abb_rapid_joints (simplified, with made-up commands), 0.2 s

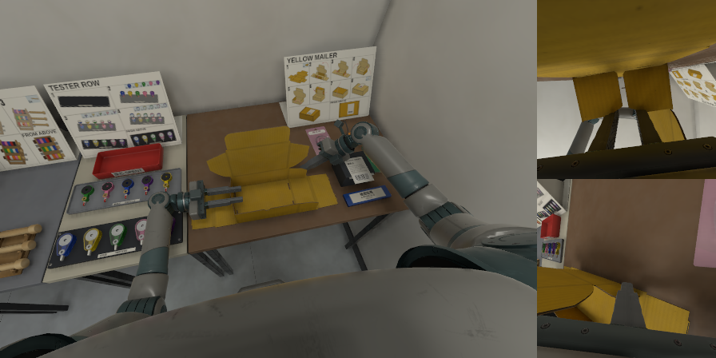R joints 18 37 -20 90 77 -76 16, 572 -256 52, 14 64 -75, -2 -76 -65, 0. L joints 8 6 -4 79 93 -88 87, 495 14 79, -1 -100 -8, 100 -1 0, 32. Torso joints 902. Base. Head -12 58. Camera 119 -15 762, 52 -11 -85, -21 -98 0
T_ROB_R: MoveAbsJ [17.6,37.4,-19.9,89.6,77.2,-75.9,16.2], v10, fine, tool0;
T_ROB_R: g_MoveTo 0.0;
T_ROB_L: MoveAbsJ [8.3,6.3,-4.2,79.1,92.6,-87.7,87.0], v10, fine, tool0;
T_ROB_L: g_MoveTo 31.9;
Set_torso [901.7];
Set_base [0.0,0.0,0.0];
Set_head [-12.0,58.0];

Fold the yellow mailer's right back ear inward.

T_ROB_R: MoveAbsJ [9.7,38.1,-17.3,98.1,76.9,-71.3,19.5], v200, fine, tool0;
T_ROB_L: MoveAbsJ [8.5,6.4,-4.3,77.7,92.3,-87.8,86.2], v40, fine, tool0;
T_ROB_L: g_MoveTo 34.0;
Set_torso [900.8];
Set_base [0.1,0.0,0.0];
